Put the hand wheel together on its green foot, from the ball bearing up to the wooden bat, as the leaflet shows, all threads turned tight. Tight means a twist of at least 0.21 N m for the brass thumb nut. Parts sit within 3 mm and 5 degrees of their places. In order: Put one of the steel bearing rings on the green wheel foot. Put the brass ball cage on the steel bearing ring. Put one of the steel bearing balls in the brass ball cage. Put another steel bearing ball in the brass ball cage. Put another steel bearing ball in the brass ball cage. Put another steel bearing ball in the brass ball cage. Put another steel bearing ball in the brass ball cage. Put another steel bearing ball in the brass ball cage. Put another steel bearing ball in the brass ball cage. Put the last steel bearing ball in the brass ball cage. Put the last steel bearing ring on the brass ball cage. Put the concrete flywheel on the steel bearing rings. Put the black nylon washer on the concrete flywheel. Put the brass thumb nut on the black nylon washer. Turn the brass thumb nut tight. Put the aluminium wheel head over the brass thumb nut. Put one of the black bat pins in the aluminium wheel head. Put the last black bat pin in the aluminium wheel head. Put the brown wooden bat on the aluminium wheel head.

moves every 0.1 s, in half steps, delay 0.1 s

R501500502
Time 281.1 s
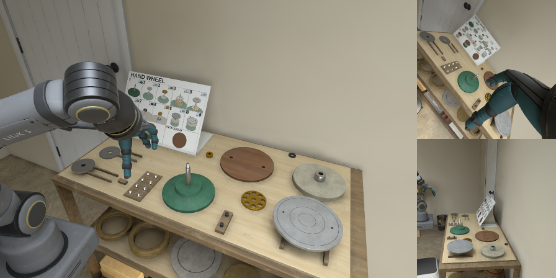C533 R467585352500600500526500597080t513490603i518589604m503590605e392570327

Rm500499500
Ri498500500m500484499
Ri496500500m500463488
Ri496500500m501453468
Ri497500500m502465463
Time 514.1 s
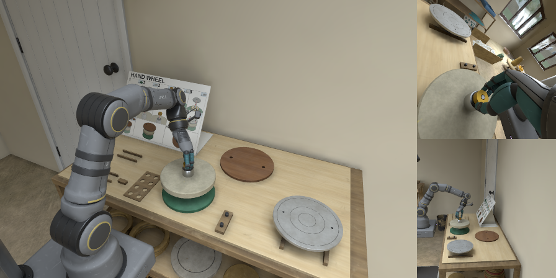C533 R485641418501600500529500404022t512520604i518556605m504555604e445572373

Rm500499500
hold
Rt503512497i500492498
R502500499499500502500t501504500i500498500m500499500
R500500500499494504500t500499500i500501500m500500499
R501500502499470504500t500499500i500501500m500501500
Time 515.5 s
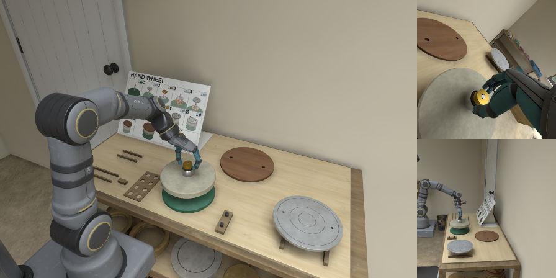C533 R485641418499600499597501477039t512513605i518565606m503565605e434564354

R500498500502372501500
R502498499502382501500e494504433
R502496501502392501500
R502498501502398501500
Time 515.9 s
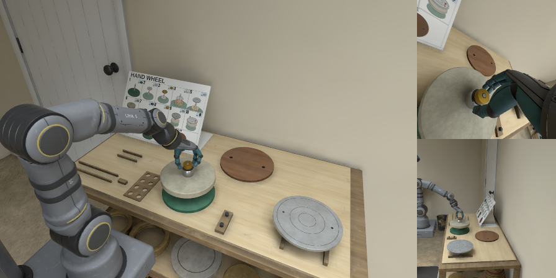C533 R485641418499600499585501552039t512513605i518565606m503565605e429564339

R504498501502400501500
R502500501502398501500e566508476
R502498501502392501500
R502500501501384502500
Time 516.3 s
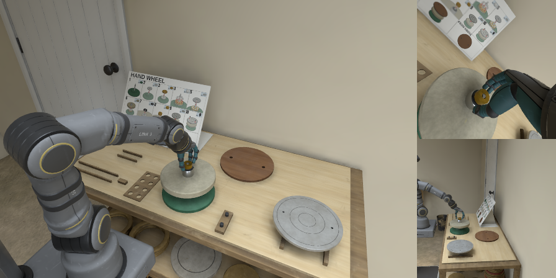C533 R485641418499600499540501592039t512513605i518565606m503565605e437565333

R502498501502378499500e593520518
R502498501502378499500
R502500499502376499500
R504504499500374500500
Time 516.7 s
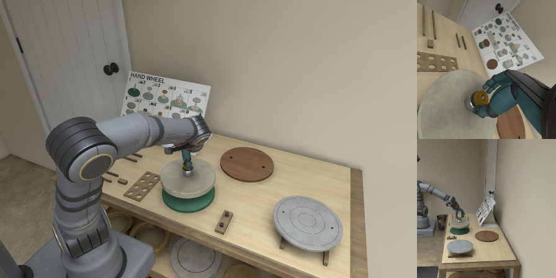C533 R485640418500600500470500595039t512513605i518565606m503565605e452568334

R502506499500372500500
R502504501498372501500
R501502502498372501500e579570583
R501500502498370501500
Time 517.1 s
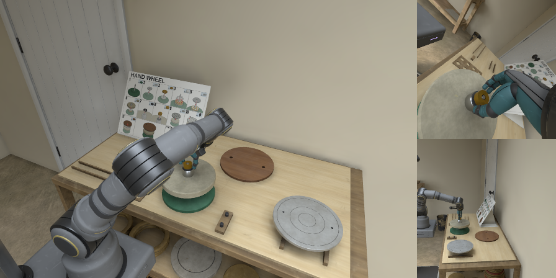C533 R485641418500600500412499547039t512513605i518565606m503565605e475581340

R500500500500378500500
R500500500500392500500
R500498500500422500500
R499496502
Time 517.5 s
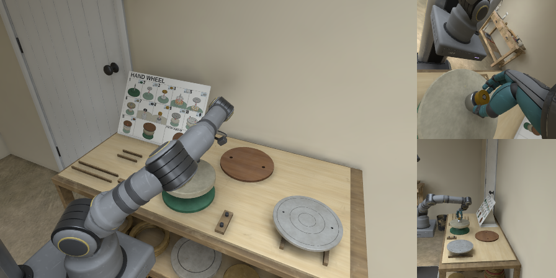C533 R485641418499600500403499474039t512513605i518565606m503565605e483591355

R498496501499484498500
Re493494504
R500498500
hold
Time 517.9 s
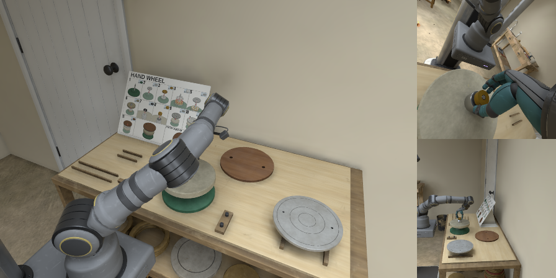C533 R485641418499600499410499456039t512513605i518565606m503565605e483593359

hold
Rt500502500i500498500m500499500
R500500500500502500500t500507500i500494500m500495500
R500500500500504500500
R500500500500508500500t500505500i500493500m500495500
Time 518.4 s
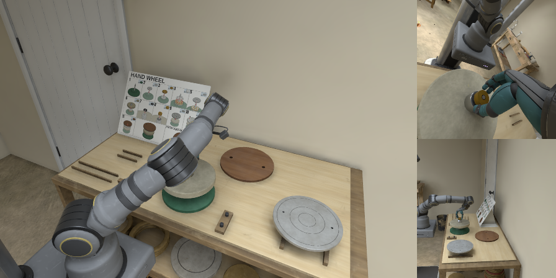C533 R485641418500600499410499457035t512515605i518563606m503564605e483592359

R500498500500514500500t500505500i500493500m500495500
R500498500500528500500t501500500i500493500m500495500
R500498500500544500500i500498499m500495500
R500500500500572500500m500494500
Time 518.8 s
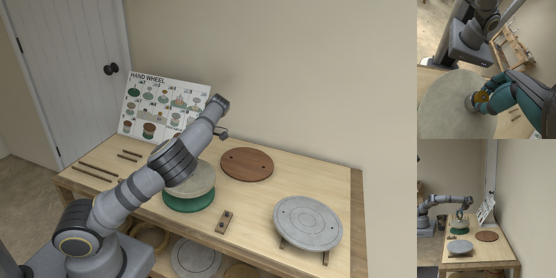C533 R485641418500600499407499464025t512519605i518557606m504558606e483592357

R498500501500596500500t501508498i499493498m500499499e479460431
R498500501500616500500t502515496i499489497m500498498
R500500500500626500500t502520495i499486497m500496498
R499498502500632500500e416426423
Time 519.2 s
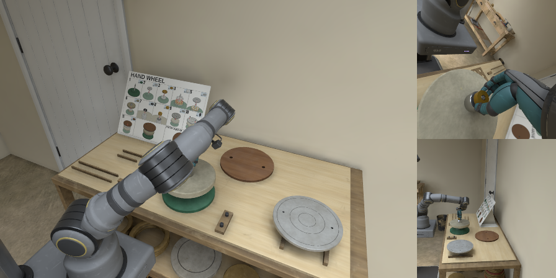C533 R485641418500600499401500515024t511519604i518555605m503556605e480586347

R499498502500634500500
R499498502500634500500t504518495i499487496m500496498
R499500502500634500500e360432477
R501502502498630501500e373450480
